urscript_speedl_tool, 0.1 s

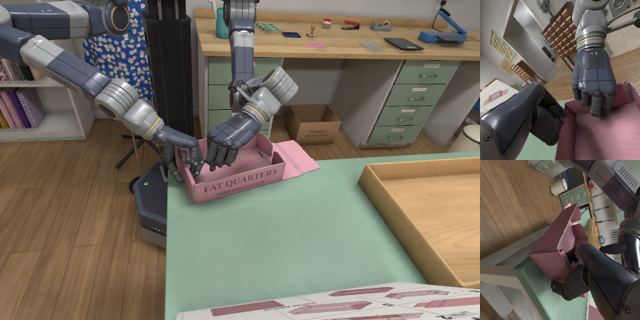R -92 485 511, 24 88 -42, 90 -3 44, 12, tips 14 24 124, 20 52 122, 4 52 121, -10 44 56, -21 40 53. L -27 422 475, -25 93 -25, 66 36 66, 0, tips 21 -43 80, 18 -44 123, 6 -44 74, -10 -40 66, -22 -38 60. Base. Camera 1310, 5 64 77, 100 -8 0

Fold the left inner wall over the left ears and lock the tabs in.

speedl(in_tool([0.000, 0.000, 0.000, 0.00, 0.00, 0.00]), a=5) # right
rq_move(230) # right
set_thumb([0.000, 0.000, 0.000]) # right
set_index([0.000, 0.000, 0.000]) # right
set_middle([0.000, -0.022, -0.011]) # right
set_ring([0.000, 0.000, 0.000]) # right
set_little([0.000, 0.000, 0.000]) # right
speedl(in_tool([-0.001, 0.004, 0.009, 0.00, 0.00, 0.00]), a=5) # left
rq_move(255) # left
set_thumb([0.000, 0.000, 0.000]) # left
set_index([0.000, 0.000, 0.000]) # left
set_middle([0.000, 0.000, 0.000]) # left
set_ring([0.000, 0.000, 0.000]) # left
set_little([0.000, 0.000, 0.000]) # left
set_base([0.000, 0.000, 0.00])
